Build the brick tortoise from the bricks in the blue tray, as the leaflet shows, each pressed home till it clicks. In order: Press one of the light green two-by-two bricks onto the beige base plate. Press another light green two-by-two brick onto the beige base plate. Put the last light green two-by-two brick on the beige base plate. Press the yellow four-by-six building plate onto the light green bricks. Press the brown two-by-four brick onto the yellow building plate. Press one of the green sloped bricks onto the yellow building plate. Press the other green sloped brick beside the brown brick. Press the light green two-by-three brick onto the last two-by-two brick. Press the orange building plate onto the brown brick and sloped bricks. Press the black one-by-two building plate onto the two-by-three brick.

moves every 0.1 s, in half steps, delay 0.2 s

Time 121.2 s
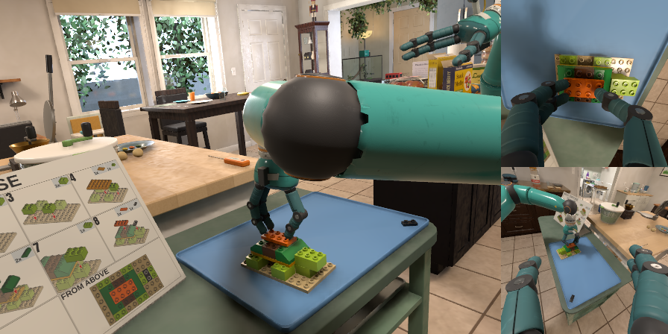C516 R595503440409537483474481595126t500425646i512574647m488574647e664543489 L507574404497600503574504433037t500523645i512469647m488469646e513515328

L498502500
L500494500
L500492500
L500494500500498498500
hold
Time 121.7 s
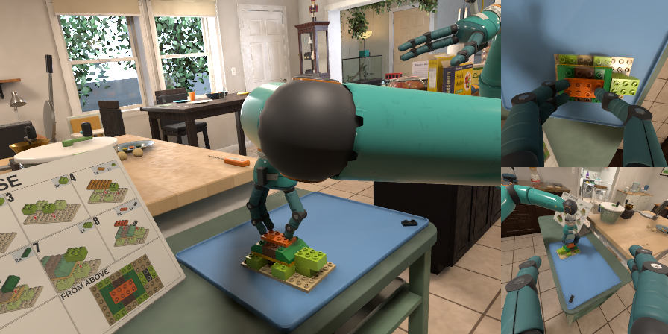C516 R594503440409537483474481595126t500425646i512574647m488574647e664543489 L507574404497600502574503433037t500524645i512469647m488469646e513515328

hold
hold
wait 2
L500498498502500500500
hold
L500502498
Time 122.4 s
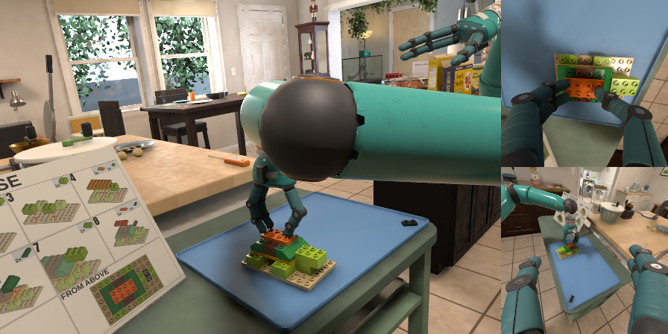C516 R594503440409537483474481595126t500425646i512574647m488574647e664543489 L507573404498600502574503433037t500524645i512469647m488469646e513514328

L500506500
L500512500
L500514500
L500518500
L500524500
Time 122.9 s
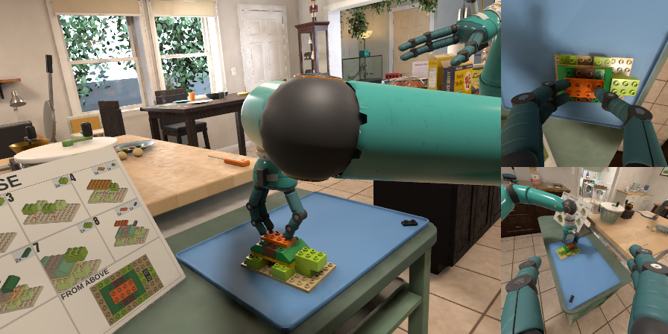C516 R594503440409537483474481595126t500425646i512574647m488574647e664543489 L507574404498600503574504433037t500523645i512469647m488469646e513514328

L500526500
L500528500498500498500
hold
hold
hold
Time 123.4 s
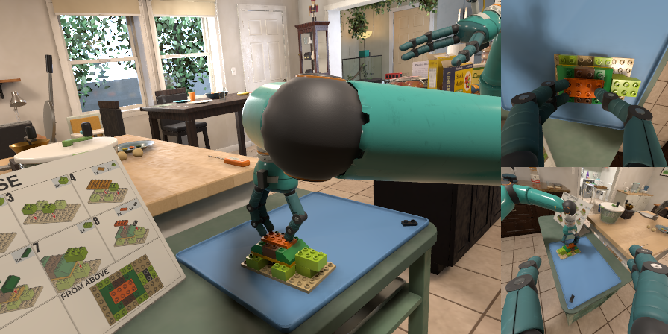C516 R595503440409537483474481595126t500425646i512574647m488574647e664543489 L507575404498600504574504433037t500523645i512469647m488469646e513515327

L500526500
L500528500
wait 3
L500520500t500471487i500524493m500524493
L500514500t500485495i500515497m500515497
L500508500t500503500i500503500m500503500
L500504500t500509501i500499500m500499500
L500502500t500510501
L502498498t500511501i500498500
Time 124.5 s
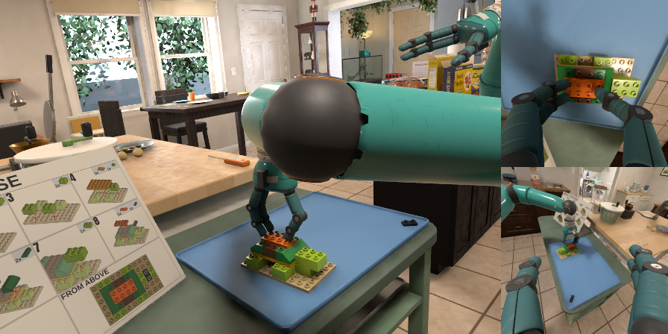C516 R594503440409537483474481595126t500425646i512574647m488574647e664543489 L507575404498600503574504433038t500525645i512470647m488470646e513515328

L500486500t500506500i500498500
L500472500t500501500i500499500
L500460500t500498500
L500458500
L500472500
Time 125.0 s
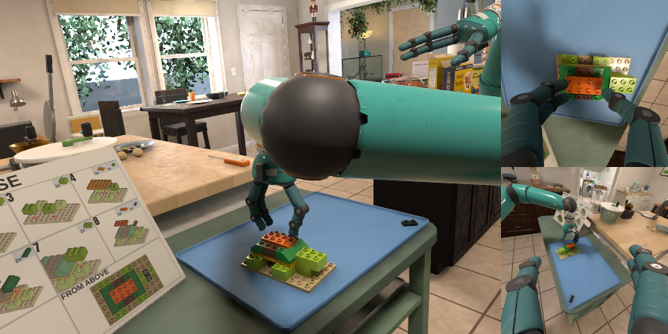C516 R594503440409537483474481595126t500425646i512574647m488574647e664543489 L507570404498600503574503433049t500534646i512468647m488469646e514514328

hold
L500500500
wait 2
Lt500506502i500494502m500494502
Lt500519504i500481504m500480504
Lt500531502i500469502m500468502
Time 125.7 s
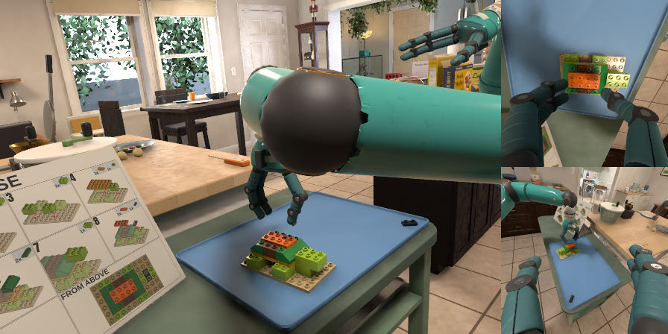C516 R594503440409537483474481595126t500425646i512574647m488574647e664543489 L507566404498600503574503433049t500534646i512467647m488468647e514513328

Lt500535498i500468499m500468499
Lt500524497i500475497m500475497
Lt500514497i500485497m500485497
Lt500507498i500493498m500493498
hold
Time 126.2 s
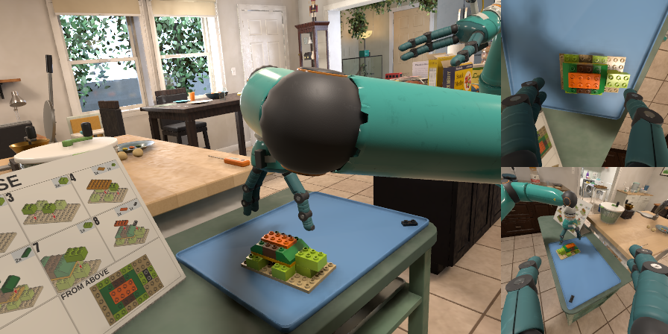C516 R594503440409537483474481595126t500425646i512574647m488574647e664543489 L507566404498600503574503433126t500573647i512428648m488428648e514513328

L504500501t500497499i500503499m500503499
L517500506502502502500t500488500i500512500m500512500
L536498514505506505500t500488500
L562496524511512513500t500489500i500511500m500511500
L583496531516518518500t500492499i500510499m500511499
